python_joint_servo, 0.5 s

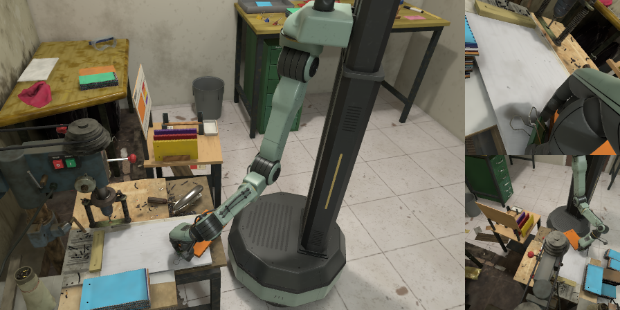R joints -67 16 78 -37 -97 91, 387 413 473, 0 0 -100, 88 -47 0, 24, tips 20 25 149, 20 85 150, 8 53 77, -13 50 69. Torso joints 379. Base. Camera 60 1142 1561, 16 -77 -62, -97 -23 3
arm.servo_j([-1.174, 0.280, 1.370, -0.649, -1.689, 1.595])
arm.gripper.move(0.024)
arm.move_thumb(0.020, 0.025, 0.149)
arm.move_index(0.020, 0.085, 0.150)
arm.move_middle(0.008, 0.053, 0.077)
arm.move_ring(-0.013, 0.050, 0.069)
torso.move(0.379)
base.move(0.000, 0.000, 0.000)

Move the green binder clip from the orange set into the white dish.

arm.servo_j([-1.097, 0.190, 1.683, -0.636, -1.829, 1.463])
arm.gripper.move(0.009)
arm.move_thumb(0.020, 0.033, 0.147)
arm.move_index(0.021, 0.077, 0.149)
arm.move_middle(0.008, 0.054, 0.076)
arm.move_ring(-0.014, 0.050, 0.068)
